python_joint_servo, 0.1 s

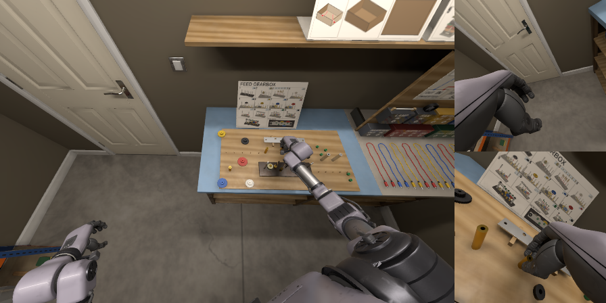R joints -5 32 79 7 -39 39, 452 -559 51, 9 -5 -100, 86 -50 10, 10, tips 15 33 125, 22 59 126, 5 58 125, -11 53 122, -30 55 109. L joints -9 36 122 26 -72 19, 441 390 206, 0 0 -100, -100 0 0, 44, tips 15 -18 124, 23 -76 126, 5 -76 125, -13 -76 122, -34 -77 109. Torso joints 797. Base. Head -29 62. Camera 216 -31 871, 41 -23 -88, -49 -87 0
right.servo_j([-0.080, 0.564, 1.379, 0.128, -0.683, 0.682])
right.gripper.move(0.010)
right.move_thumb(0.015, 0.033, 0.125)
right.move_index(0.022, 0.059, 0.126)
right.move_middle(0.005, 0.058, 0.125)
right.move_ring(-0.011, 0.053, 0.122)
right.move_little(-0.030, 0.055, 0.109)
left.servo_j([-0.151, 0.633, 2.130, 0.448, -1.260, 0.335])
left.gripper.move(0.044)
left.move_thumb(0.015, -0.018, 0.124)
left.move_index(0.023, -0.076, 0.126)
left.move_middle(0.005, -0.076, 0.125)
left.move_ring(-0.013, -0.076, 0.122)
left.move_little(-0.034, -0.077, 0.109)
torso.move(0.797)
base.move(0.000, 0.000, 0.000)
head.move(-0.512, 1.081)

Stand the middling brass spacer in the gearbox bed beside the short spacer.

right.servo_j([-0.100, 0.600, 1.455, 0.156, -0.737, 0.692])
right.gripper.move(0.000)
right.move_thumb(0.016, 0.049, 0.121)
right.move_index(0.022, 0.055, 0.124)
right.move_middle(0.005, 0.053, 0.124)
right.move_ring(-0.012, 0.053, 0.122)
right.move_little(-0.030, 0.054, 0.109)
left.servo_j([-0.150, 0.632, 2.130, 0.447, -1.260, 0.334])
left.move_thumb(0.014, -0.017, 0.124)
left.move_index(0.024, -0.076, 0.126)
left.move_ring(-0.014, -0.076, 0.122)
left.move_little(-0.035, -0.077, 0.109)
head.move(-0.510, 1.079)
